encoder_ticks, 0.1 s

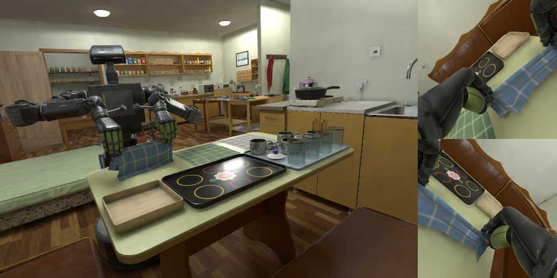R joints 83 38 -84 107 42 -68 64, 561 -90 113, 19 4 -98, 96 21 20, 0, tips 16 42 123, 22 52 126, 3 48 126, -12 47 122, -28 49 110. L joints 59 32 -55 112 29 -88 54, 544 106 111, 19 -1 -98, -98 8 -19, 0, tips 16 -33 123, 21 -46 124, 3 -46 125, -12 -47 122, -28 -49 109. Torso joints 290. Base. Camera 1454 -180 328, -85 47 -23, 50 86 -7
2990,2481,1088,3270,2528,1274,2781,0,16,42,123,22,52,126,3,48,126,-12,47,122,-28,49,110,2715,2410,1428,3322,2375,1041,2662,0,16,-33,123,21,-46,124,3,-46,125,-12,-47,122,-28,-49,109,290,0,0,2048

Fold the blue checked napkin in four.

2962,2497,1080,3318,2469,1267,2821,0,21,78,101,18,24,112,5,35,118,-12,47,122,-28,50,110,2682,2425,1415,3367,2334,1045,2689,0,21,-71,103,18,-24,112,5,-35,118,-12,-47,122,-28,-49,109,290,0,0,2048
